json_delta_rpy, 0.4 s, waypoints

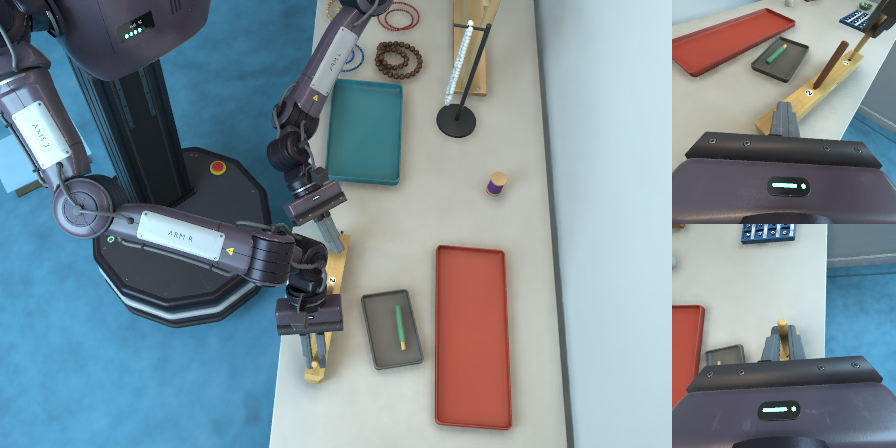R 692 -106 92, 53 -28 -80, -61 -78 -13, 11. L 536 83 49, 87 -12 -48, -14 -99 0, 0. Camera 949 -371 1334, -31 34 -89, 66 75 5

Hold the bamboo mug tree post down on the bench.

{"right": {"position": {"x": -1.6, "y": 3.3, "z": -8.3}, "rotation": {"roll": 0.0, "pitch": 0.1, "yaw": 0.0}, "grip": 0.00}, "left": {"position": {"x": -4.4, "y": 2.4, "z": -18.9}, "rotation": {"roll": 1.2, "pitch": 2.7, "yaw": -0.1}}}
